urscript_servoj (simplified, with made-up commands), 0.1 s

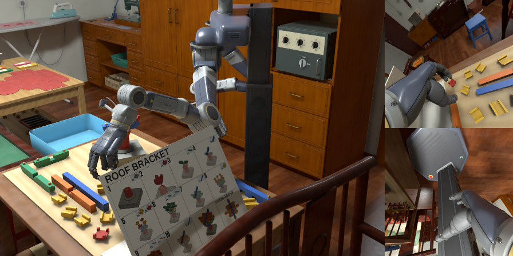R joints -3 -34 9 112 39 -115 77, 84 -82 763, -42 90 -13, -31 -27 -91, 96, tips 15 -12 123, 21 106 124, 4 106 125, -13 107 122, -28 104 102. L joints 92 65 -43 65 36 -79 11, 315 760 976, 2 0 -100, -49 -87 -1, 45, tips 15 -16 125, 24 -77 125, 6 -77 126, -10 -40 66, -21 -39 60. Torso joints 558. Base. Camera -141 1844 1606, 16 -90 -40, -99 -16 -3
right: servoj([-0.0529, -0.5957, 0.1550, 1.9533, 0.6775, -2.0052, 1.3395])
right: rq_move(0)
right: set_thumb([0.015, -0.012, 0.123])
right: set_index([0.021, 0.106, 0.124])
right: set_middle([0.004, 0.106, 0.125])
right: set_ring([-0.013, 0.107, 0.122])
right: set_little([-0.028, 0.104, 0.102])
left: servoj([1.5998, 1.1425, -0.7422, 1.1326, 0.6328, -1.3717, 0.1993])
left: rq_move(135)
left: set_thumb([0.015, -0.016, 0.125])
left: set_index([0.024, -0.077, 0.125])
left: set_middle([0.006, -0.077, 0.126])
left: set_ring([-0.010, -0.040, 0.066])
left: set_little([-0.021, -0.039, 0.060])
set_torso([0.558])
set_base([0.000, 0.000, 0.0000])

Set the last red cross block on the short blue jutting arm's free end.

right: servoj([-0.0531, -0.5955, 0.1554, 1.9538, 0.6777, -2.0061, 1.3395])
left: servoj([1.5153, 1.1549, -0.7667, 0.9011, 0.4727, -1.2151, 0.3989])
left: set_index([0.024, -0.076, 0.125])
set_base([0.000, 0.000, -0.0001])
